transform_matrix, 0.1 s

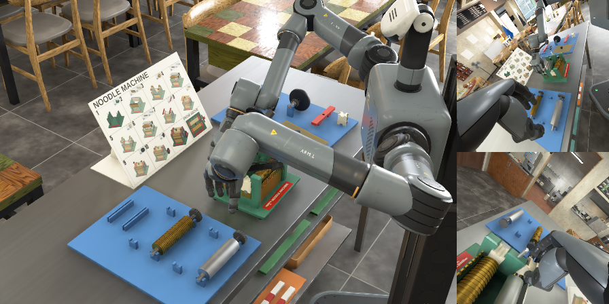R 510 -29 135, 4 3 -100, 46 89 5, 19, tips 17 28 123, 25 63 125, 6 64 125, -14 59 121. L 469 359 342, -1 0 -100, -34 94 0, 41, tips 16 -18 124, 26 -75 125, 6 -76 124, -15 -75 121. Base. Camera 376 1322 1172, 8 -80 -59, -100 -10 0
right matrix: -0.886 0.461 0.042 0.510 0.463 0.886 0.029 -0.029 -0.024 0.045 -0.999 0.135; gripper: 0.019; thumb: 0.017 0.028 0.123; index: 0.025 0.063 0.125; middle: 0.006 0.064 0.125; ring: -0.014 0.059 0.121
left matrix: -0.939 -0.343 -0.009 0.469 -0.343 0.939 0.001 0.359 0.008 0.004 -1.000 0.342; gripper: 0.041; thumb: 0.016 -0.018 0.124; index: 0.026 -0.075 0.125; middle: 0.006 -0.076 0.124; ring: -0.015 -0.075 0.121
base: 0.000 0.000 0.000

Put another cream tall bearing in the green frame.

right matrix: -0.886 0.462 0.041 0.511 0.463 0.886 0.031 -0.028 -0.023 0.046 -0.999 0.123; gripper: 0.004; thumb: 0.018 0.041 0.120; index: 0.025 0.057 0.123; middle: 0.006 0.061 0.123; ring: -0.014 0.058 0.121
left matrix: -0.939 -0.343 -0.009 0.469 -0.343 0.939 0.000 0.360 0.009 0.003 -1.000 0.342; thumb: 0.017 -0.018 0.124
